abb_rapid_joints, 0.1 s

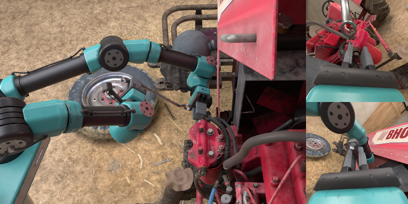R joints -28 49 87 91 59 0, 549 256 1094, -8 100 -2, 64 7 76, 12. L joints 20 67 43 66 96 -4, 765 301 902, 9 -100 0, -37 -3 -93, 23. Camera 837 -597 1972, -18 65 -74, 98 17 -9
T_ROB_R: MoveAbsJ [-28.0,49.3,86.7,91.0,59.4,0.0], vmax, fine, tool0;
T_ROB_R: g_MoveTo 12.0;
T_ROB_L: MoveAbsJ [20.2,66.9,43.2,65.9,95.9,-4.4], vmax, fine, tool0;
T_ROB_L: g_MoveTo 23.1;

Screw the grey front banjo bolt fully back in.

T_ROB_R: MoveAbsJ [-28.1,49.3,86.7,91.0,59.4,-0.1], vmax, fine, tool0;
T_ROB_R: g_MoveTo 0.2;
T_ROB_L: MoveAbsJ [20.1,67.2,41.8,66.3,96.4,22.2], vmax, fine, tool0;
